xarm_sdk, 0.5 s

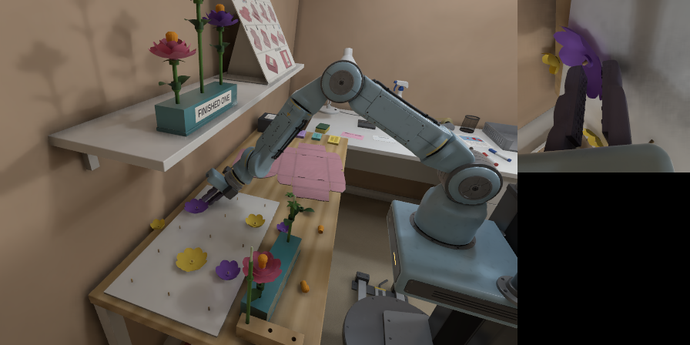R 738 122 19, 64 39 -67, -48 -47 -74, 14. Base. Camera 390 753 535, 25 -83 -50, -95 -32 6
arm.set_servo_cartesian([738.3, 122.2, 18.9, -132.1, -6.5, -52.6])
arm.set_gripper_position(168)
base.move(0.0, 0.0, 0.0)

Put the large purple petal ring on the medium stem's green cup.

arm.set_servo_cartesian([738.3, 121.9, 18.7, -132.0, -6.8, -52.6])
arm.set_gripper_position(12)
